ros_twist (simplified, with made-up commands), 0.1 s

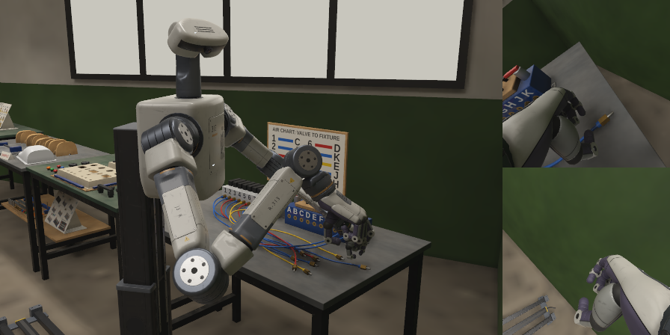R 499 -256 317, 0 0 -100, 100 0 0, 16, tips 17 25 106, 17 69 108, 6 44 74, -10 41 66, -22 40 60. L 547 340 37, 9 -6 -99, -55 -83 1, 16, tips 17 -25 106, 17 -69 108, 6 -43 75, -10 -40 66, -21 -39 60. Base. Camera 479 -1259 728, -19 96 -22, 98 20 0

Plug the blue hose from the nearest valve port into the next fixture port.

right_twist: {linear: {x: 0.000, y: 0.000, z: 0.000}, angular: {x: 0.00, y: 0.00, z: 0.00}}
right_gripper: {position: 0.016}
right_thumb: {thumb_x: 0.000, thumb_y: 0.000, thumb_z: 0.000}
right_index: {index_x: 0.000, index_y: 0.000, index_z: 0.000}
right_middle: {middle_x: 0.000, middle_y: 0.000, middle_z: 0.000}
right_ring: {ring_x: 0.000, ring_y: 0.000, ring_z: 0.000}
right_little: {little_x: 0.000, little_y: 0.000, little_z: 0.000}
left_twist: {linear: {x: 0.049, y: -0.021, z: -0.088}, angular: {x: -0.01, y: 0.00, z: 0.42}}
left_gripper: {position: 0.016}
left_thumb: {thumb_x: 0.000, thumb_y: 0.000, thumb_z: 0.000}
left_index: {index_x: 0.000, index_y: 0.000, index_z: 0.000}
left_middle: {middle_x: 0.000, middle_y: 0.000, middle_z: 0.000}
left_ring: {ring_x: 0.000, ring_y: 0.000, ring_z: 0.000}
left_little: {little_x: 0.000, little_y: 0.000, little_z: 0.000}
cmd_vel: {linear: {x: 0.000, y: 0.000}, angular: {z: 0.00}}
